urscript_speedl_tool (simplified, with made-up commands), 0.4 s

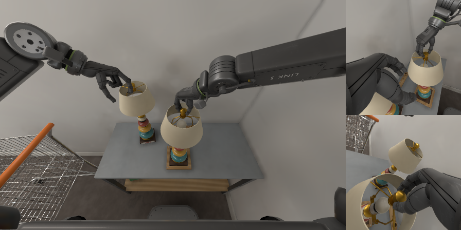R 41 321 313, 0 100 1, -75 0 66, 22, tips 13 21 105, 21 55 106, 5 56 106, -8 33 55, -18 33 50. L -165 231 297, 36 88 -32, -67 1 -75, 47, tips 12 -9 105, 20 -69 105, 5 -69 105, -8 -34 55, -18 -32 50. Base. Head 0 48. Camera 806, 0 74 67, 100 0 0

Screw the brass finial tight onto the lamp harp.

right: speedl(in_tool([0.003, 0.000, 0.002, 0.02, 0.01, 1.25]), a=5)
right: rq_move(237)
right: set_thumb([0.003, 0.030, -0.008])
right: set_index([-0.002, -0.012, -0.003])
right: set_middle([0.000, -0.015, -0.004])
right: set_ring([0.000, -0.001, -0.007])
right: set_little([0.002, 0.000, -0.005])
left: speedl(in_tool([0.000, 0.000, 0.000, 0.00, 0.00, 0.00]), a=5)
left: rq_move(105)
left: set_thumb([0.000, 0.000, 0.000])
left: set_index([0.000, 0.000, 0.000])
left: set_middle([0.000, 0.000, 0.000])
left: set_ring([0.000, 0.000, 0.000])
left: set_little([0.000, 0.000, 0.000])
set_base([0.000, 0.000, 0.000])
set_head([0.00, 0.00])
